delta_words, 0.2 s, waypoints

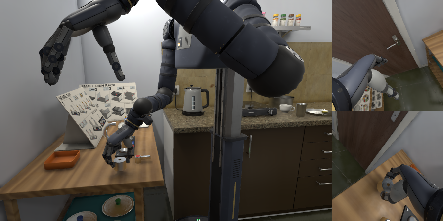R -178 346 677, 0 100 0, -90 0 -44, 39, tips 15 19 124, 24 73 125, 6 73 125, -10 43 56, -22 42 51. L -146 16 376, 0 100 0, 94 0 35, 96, tips 15 12 123, 21 -106 124, 4 -106 125, -13 -107 122, -28 -104 102. Base. Camera 392, 0 22 98, 100 1 0

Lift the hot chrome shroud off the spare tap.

R right 1 down 3 tipaway 0 close 15t501513498i499493499m500494498r500500500l500500500 L right 0 B500500500
